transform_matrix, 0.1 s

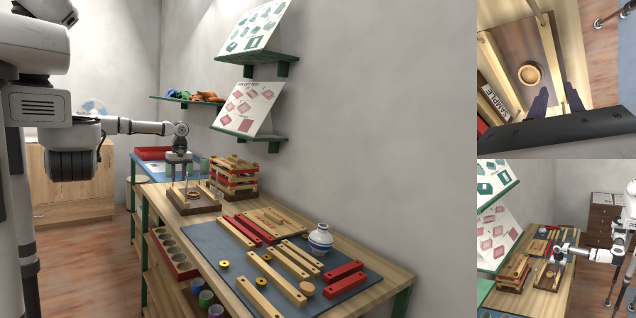R 655 325 122, 0 0 -100, -100 7 0, 34. Base. Camera 216 -773 490, 56 80 -21, 83 -55 9
matrix: -0.074 -0.997 0.004 0.655 -0.997 0.074 -0.005 0.325 0.004 -0.005 -1.000 0.122; gripper: 0.034
base: 0.000 0.000 0.000

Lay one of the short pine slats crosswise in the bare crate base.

matrix: -0.074 -0.997 0.004 0.655 -0.997 0.074 -0.005 0.325 0.005 -0.004 -1.000 0.134
